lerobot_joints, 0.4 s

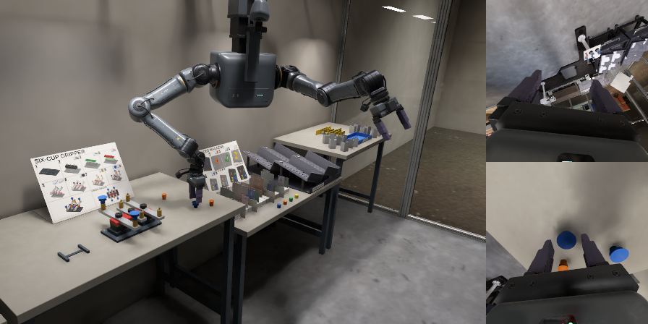R joints 18 66 -72 117 -49 -43 14, 208 -305 900, 0 0 -100, -96 -26 0, 54. L joints 78 8 -22 37 -18 -87 21, 807 307 1357, 43 37 -83, -9 93 36, 94. Torso joints 632. Base. Camera 1877 -743 1658, -88 36 -31, 36 93 5
{"right_j1.pos": 17.7, "right_j2.pos": 66.5, "right_j3.pos": -72.2, "right_j4.pos": 117.4, "right_j5.pos": -49.2, "right_j6.pos": -42.9, "right_j7.pos": 14.4, "right_grip.pos": 58, "left_j1.pos": 77.8, "left_j2.pos": 8.1, "left_j3.pos": -22.2, "left_j4.pos": 37.3, "left_j5.pos": -18.0, "left_j6.pos": -87.3, "left_j7.pos": 20.9, "left_grip.pos": 100, "t1.pos": 632.4, "forward.pos": 0.0, "left.pos": 0.0, "turn_left.pos": 0.0}

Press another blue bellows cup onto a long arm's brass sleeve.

{"right_j1.pos": 17.0, "right_j2.pos": 64.9, "right_j3.pos": -72.7, "right_j4.pos": 114.3, "right_j5.pos": -46.6, "right_j6.pos": -42.6, "right_j7.pos": 11.6, "right_grip.pos": 58, "left_j1.pos": 77.8, "left_j2.pos": 8.1, "left_j3.pos": -22.2, "left_j4.pos": 37.3, "left_j5.pos": -18.0, "left_j6.pos": -87.3, "left_j7.pos": 20.9, "left_grip.pos": 100, "t1.pos": 632.3, "forward.pos": -0.1, "left.pos": -0.1, "turn_left.pos": 0.0}
